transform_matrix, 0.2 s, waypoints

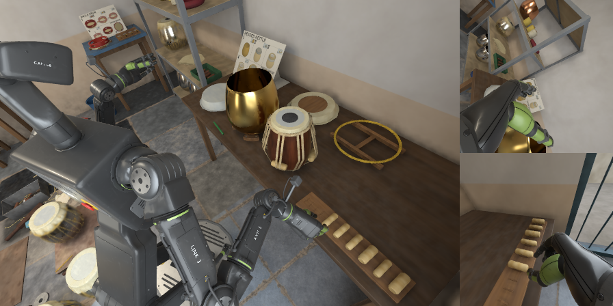R 224 -583 92, 53 -33 -78, -54 -84 -1, 14, tips 16 26 124, 15 68 125, 6 43 74, -10 40 66, -21 39 59. L 490 160 491, 65 -75 11, -76 -63 17, 96, tips 15 12 123, 21 -106 124, 4 -106 125, -13 -107 122, -28 -104 102. Base. Camera -114 -544 821, 54 40 -74, 41 -89 -17
right matrix: 0.654 -0.544 0.526 0.224 -0.432 -0.839 -0.330 -0.583 0.621 -0.012 -0.784 0.092; gripper: 0.014; thumb: 0.016 0.026 0.124; index: 0.015 0.068 0.125; middle: 0.006 0.043 0.074; ring: -0.010 0.040 0.066; little: -0.021 0.039 0.059
left matrix: 0.060 -0.761 0.646 0.490 0.199 -0.625 -0.754 0.160 0.978 0.174 0.114 0.491; gripper: 0.096; thumb: 0.015 0.012 0.123; index: 0.021 -0.106 0.124; middle: 0.004 -0.106 0.125; ring: -0.013 -0.107 0.122; little: -0.028 -0.104 0.102
base: 0.000 0.000 0.000

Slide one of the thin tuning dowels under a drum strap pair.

right matrix: 0.663 -0.551 0.507 0.224 -0.415 -0.834 -0.364 -0.586 0.623 0.031 -0.781 0.079; middle: 0.006 0.043 0.075; ring: -0.010 0.041 0.065
left matrix: 0.060 -0.761 0.646 0.490 0.200 -0.625 -0.754 0.160 0.978 0.175 0.114 0.491
